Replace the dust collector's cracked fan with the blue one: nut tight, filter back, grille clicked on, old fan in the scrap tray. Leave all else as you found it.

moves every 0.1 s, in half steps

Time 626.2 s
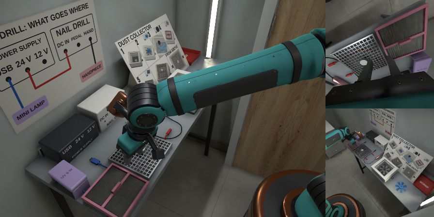C538 R478636367478596515435497424040

R559480623493534494500
R560478625491534495500
R558480625491534495500
R558480625491534495500
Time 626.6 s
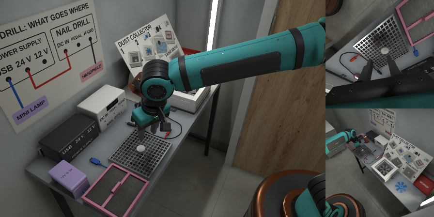C538 R487633388483598513421495438040

R557480623493534494500
R557480622493534494500
R557482623493534494500
R557482623493534494500
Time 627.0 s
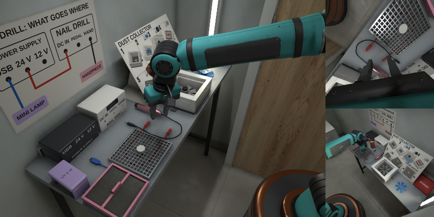C538 R497630408488599511411495456040

R557484623493534494500
R557486623493534494500
R557490623493534494500
R559494623493534494500
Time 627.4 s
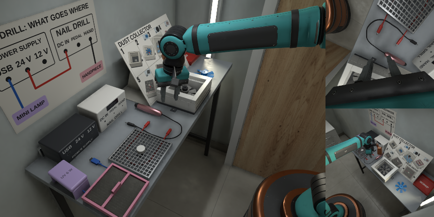C538 R506628429493599508403495475040

R557496623493534494500
R557500623493534494500
R556504620491532495500
R553506612494530496500
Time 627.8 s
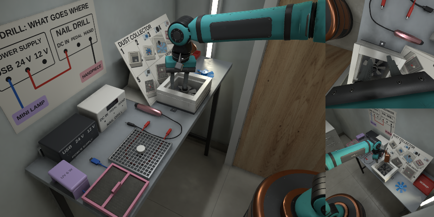C538 R516628450497600504400497494040

R549506603494528496500
R539502584497524497500
R530502561497518497500
R516500534
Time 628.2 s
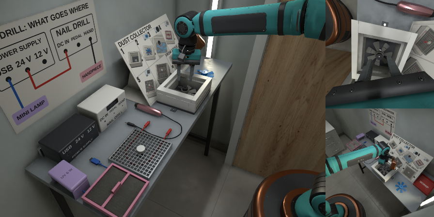C538 R523629465499600500400499509040

R508498514
hold
hold
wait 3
R500498496
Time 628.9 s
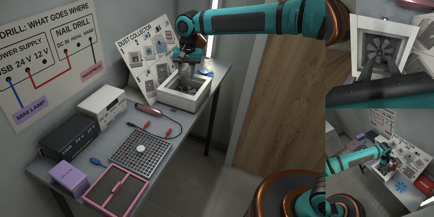C538 R524629467500600500401500511040

hold
hold
hold
R501518497
R501540497
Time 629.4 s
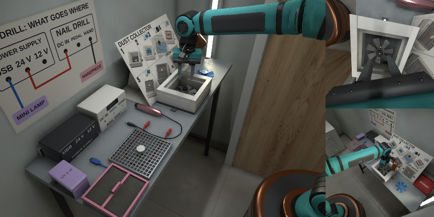C538 R524630467500600500401500511040

R501558497
R503560497
R503550497
R503538497
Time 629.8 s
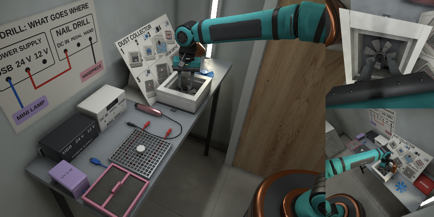C538 R524640467500600500401500510040

R501522497
hold
hold
hold
hold
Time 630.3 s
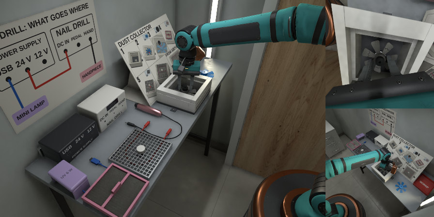C538 R524643467500600500401500510040

R501498497500500500460
hold
hold
hold
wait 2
